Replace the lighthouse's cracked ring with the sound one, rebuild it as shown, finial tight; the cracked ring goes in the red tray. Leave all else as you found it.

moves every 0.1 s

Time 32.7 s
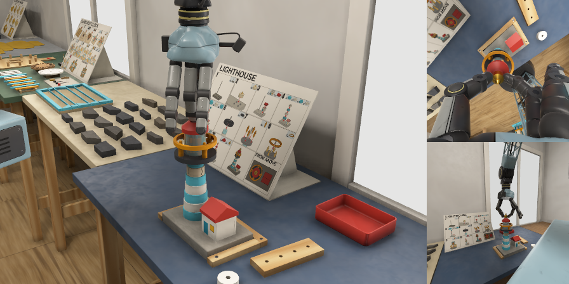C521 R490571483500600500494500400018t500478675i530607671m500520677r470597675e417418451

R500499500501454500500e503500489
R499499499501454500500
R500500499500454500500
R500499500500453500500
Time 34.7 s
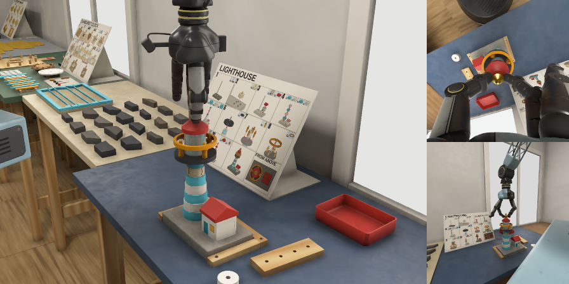C521 R489571483500600500477500597018t500478675i530607671m500520678r470595676e428424425

R500499500500448500500e513510475
R500499500500448499500
R500499500500447499500
R500499500500446499500e517517469
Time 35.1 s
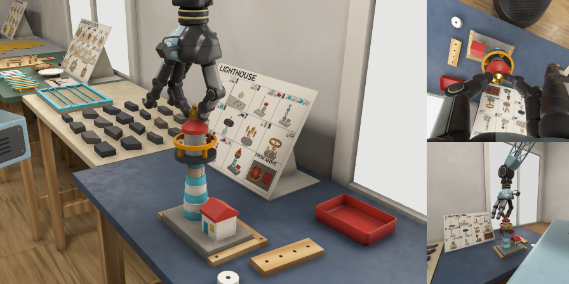C521 R490571483500600500417500556018t500478675i530607671m500520678r470595676e433428414

R500499500500451500500t500512495i500501500m500481492
R500499500500466500500t500502499m500497499
R500499501500481500500t500499500m500501500
Ri500500501
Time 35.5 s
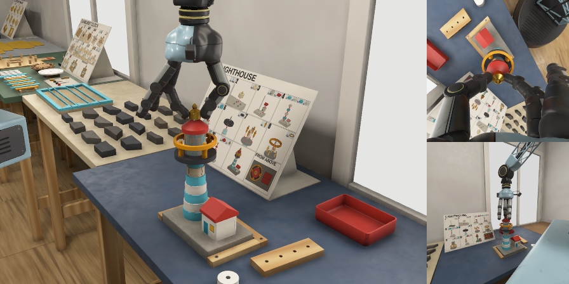C521 R490571483500600500400500507022t500476676i530607671m500521678r470595676e439434405

R500500500500507500500t500499500i500498502
R499500500500528500500i500499501m500500499
R499500500499546500500t500496500m500503500
R500499500499554500500t500495500i500509494m500506500r500514493e482482531
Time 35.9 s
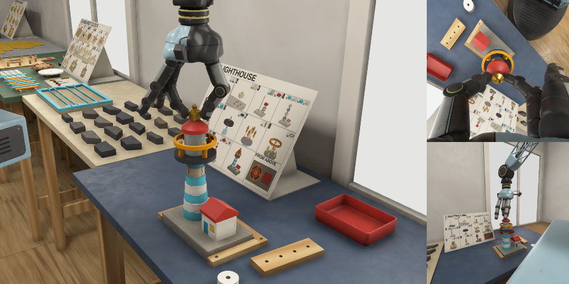C521 R490571483500600500408500539025t500475676i530606672m500523678r470595676e435430411

R501499500500555500500t500495500i500507495m500505500r500517491
R500500500500554500500t500498500i500513490m500502500r500517490
R500500500500552500500i500509493r500516489
R500500501500552501500r500513490
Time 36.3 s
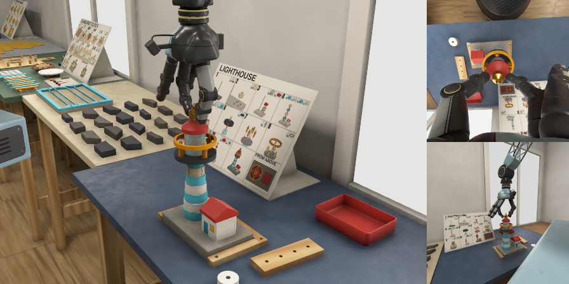C521 R490571483500600500461500592033t500471676i530614666m500527678r470615665e429424423

R500499499500552501500i500505496r500509493e490493520
R500499500500551500500i500505496
R500500500500550500500i500505496r500503497
R499500501500549500500i500505496
